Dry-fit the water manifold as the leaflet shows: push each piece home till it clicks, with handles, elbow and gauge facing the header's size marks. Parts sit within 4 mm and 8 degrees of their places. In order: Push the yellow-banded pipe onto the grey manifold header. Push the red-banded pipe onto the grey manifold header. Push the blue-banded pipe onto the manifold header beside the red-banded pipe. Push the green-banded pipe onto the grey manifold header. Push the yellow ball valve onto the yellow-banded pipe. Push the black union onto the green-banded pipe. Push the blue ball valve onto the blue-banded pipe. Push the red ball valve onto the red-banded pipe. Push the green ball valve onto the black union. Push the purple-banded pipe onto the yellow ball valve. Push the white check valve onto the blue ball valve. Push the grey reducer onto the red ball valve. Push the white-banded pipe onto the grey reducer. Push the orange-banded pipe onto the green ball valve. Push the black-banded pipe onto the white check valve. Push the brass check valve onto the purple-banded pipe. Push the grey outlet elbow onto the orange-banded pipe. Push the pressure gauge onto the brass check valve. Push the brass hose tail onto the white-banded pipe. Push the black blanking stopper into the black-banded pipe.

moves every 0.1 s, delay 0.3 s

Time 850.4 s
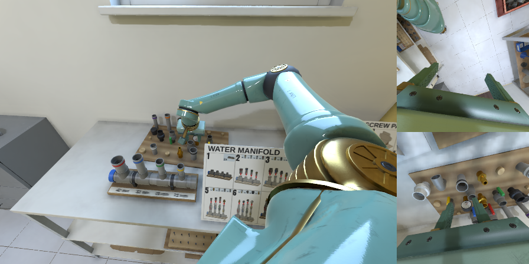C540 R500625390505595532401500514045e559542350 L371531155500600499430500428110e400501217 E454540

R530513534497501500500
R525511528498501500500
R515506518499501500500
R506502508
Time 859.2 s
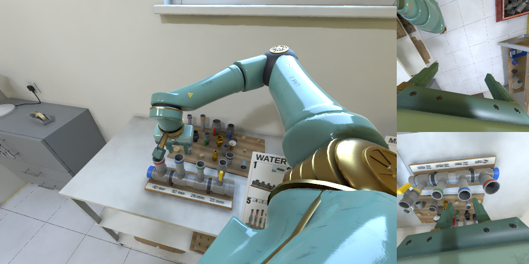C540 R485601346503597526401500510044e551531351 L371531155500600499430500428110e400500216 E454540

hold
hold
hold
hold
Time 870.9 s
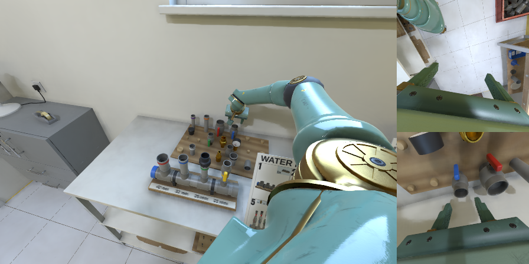C540 R555630430515588545405500532054e571548347 L371531155500600499430499428110e400500217 E454540

R500517500
R500507499
hold
hold
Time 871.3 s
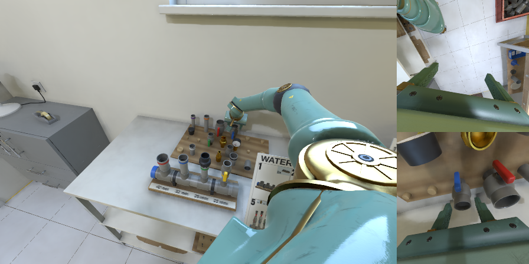C540 R555640430515588544405500532054e566554347 L371531155500600499430499428110e400500216 E454540

R501500500500500500460
R501500500500500500460
R500499500500500500460
R501500499500500500490
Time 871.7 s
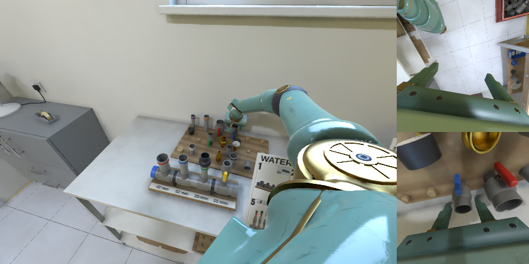C540 R555641430515588544405500532043e566554348 L371531155500600499430499428110e400500217 E454540

R501492500500500500490
R500479500500500500490
R495466494
R487460484
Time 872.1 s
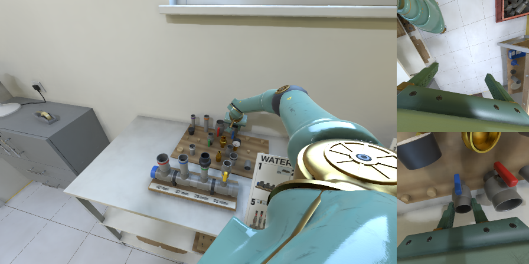C540 R556640430515588544405500532038e567553347 L371531155500600499430499428110e400500216 E454540

R479462474
R472468467500499500500
R468474463
R466477460500499500500
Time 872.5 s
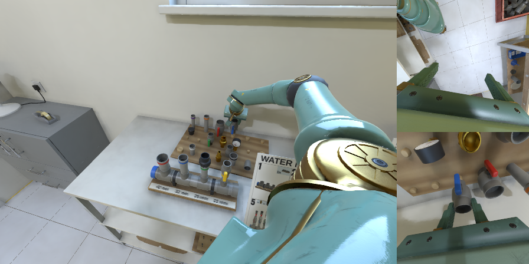C540 R550625424515588544405500532038e577544345 L371531155500600499430499428110e400500217 E454540

R466478460
R466478460499499500500
R467478460499499500500
R466479459
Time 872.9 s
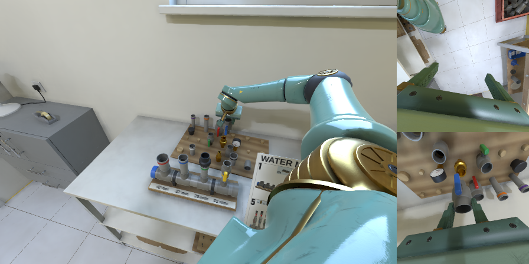C540 R537614408514588545405500531038e583541341 L371531155500600499430499428110e400500217 E454540

R466479460500499500500
R466479460
R466478460499499500500
R466478460499499500500e476485510 Le500500500
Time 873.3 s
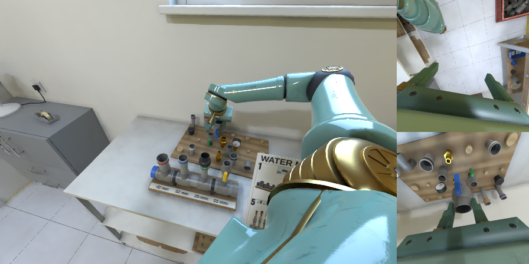C540 R523605391514588545404500529038e581539342 L371531155500600499430499428110e400500217 E454540

R466478459
R466478459500499499500
R466478459
R466478460500498500500
